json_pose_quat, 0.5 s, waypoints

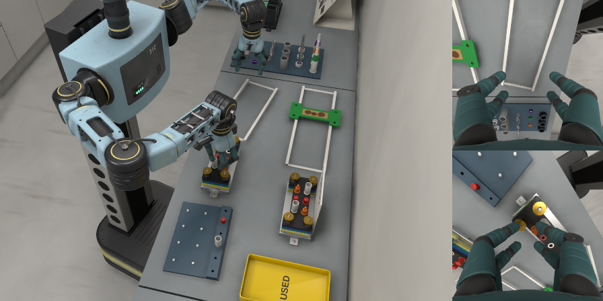R 399 -48 133, 0 1 -100, -89 45 0, 23, tips 18 -20 131, 19 20 131, -19 18 131, -19 -19 131. L 295 356 171, 0 0 -100, -96 -27 0, 67, tips 19 41 131, 19 -41 131, -19 -41 131, -19 41 131. Base. Camera 798 -768 1115, -31 58 -75, 88 47 1
{"right": {"position": [0.399, -0.048, 0.133], "rotation": [0.002, -0.524, 0.851, 0.002], "gripper": 0.023, "thumb": [0.018, -0.020, 0.131], "index": [0.019, 0.020, 0.131], "middle": [-0.019, 0.018, 0.131], "ring": [-0.019, -0.019, 0.131]}, "left": {"position": [0.295, 0.356, 0.171], "rotation": [0.001, 0.795, -0.606, -0.001], "gripper": 0.067, "thumb": [0.019, 0.041, 0.131], "index": [0.019, -0.041, 0.131], "middle": [-0.019, -0.041, 0.131], "ring": [-0.019, 0.041, 0.131]}, "base": [0.000, 0.000, 0.000]}

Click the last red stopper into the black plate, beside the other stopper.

{"right": {"position": [0.486, -0.158, 0.078], "rotation": [0.001, -0.499, 0.866, 0.002], "gripper": 0.022, "thumb": [0.018, -0.019, 0.131], "index": [0.019, 0.019, 0.131], "middle": [-0.019, 0.020, 0.131]}, "left": {"position": [0.296, 0.355, 0.171], "gripper": 0.068, "index": [0.019, -0.043, 0.131], "ring": [-0.019, 0.042, 0.131]}}
